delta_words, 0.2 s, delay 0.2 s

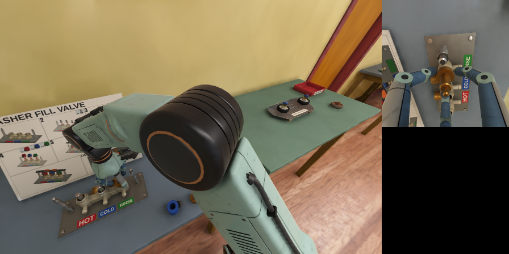R -279 511 263, 1 100 -1, -14 -1 -99, 44, tips 0 -30 147, 26 15 146, -26 15 146. Base. Camera 1516, 0 67 75, 100 0 0

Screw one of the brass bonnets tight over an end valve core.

R right 1 down 9 tipaway 0 close 17t500513498i489494497m510495497
